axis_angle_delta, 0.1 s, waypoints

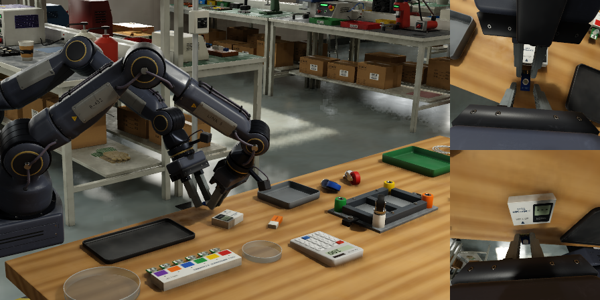R 491 -353 39, -19 47 -86, -92 -38 -1, 19. L 477 -317 36, 19 -46 -87, -93 -38 0, 36. Camera -381 -1655 661, 54 79 -29, 83 -56 2

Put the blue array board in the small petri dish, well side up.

right position: -0.2 -4.1 2.5; rotation: -0.09 -0.02 -1.00 5.0; gripper: 0.9
left position: -0.6 1.5 4.2; rotation: 0.32 0.79 0.53 0.2
